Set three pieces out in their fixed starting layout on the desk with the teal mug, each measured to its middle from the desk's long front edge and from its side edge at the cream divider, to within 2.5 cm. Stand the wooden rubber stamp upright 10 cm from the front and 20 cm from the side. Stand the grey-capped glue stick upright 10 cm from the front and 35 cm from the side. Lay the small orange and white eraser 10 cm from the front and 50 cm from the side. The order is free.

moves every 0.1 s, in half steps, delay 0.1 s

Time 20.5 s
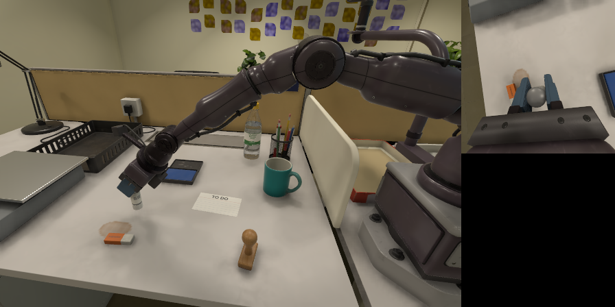C527 R440581359435574515522500598024e533506342

R593488428500514500500
R598492425501516498500
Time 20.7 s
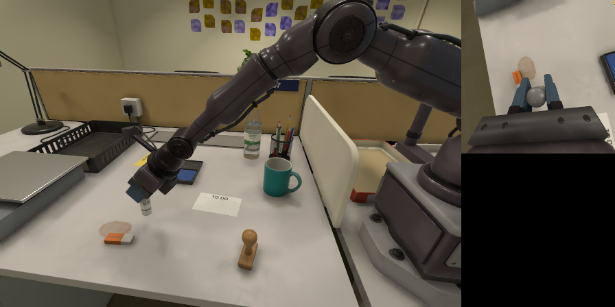C527 R449579352435574517526500597024e535496333

R596494427501516498500
R579506439500512500500
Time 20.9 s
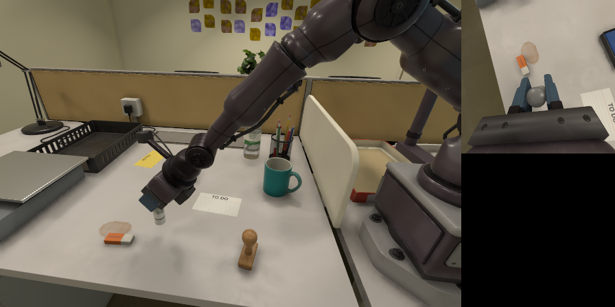C527 R460578344437574521532500595024e539489322

R558522455500506500500
R533524475
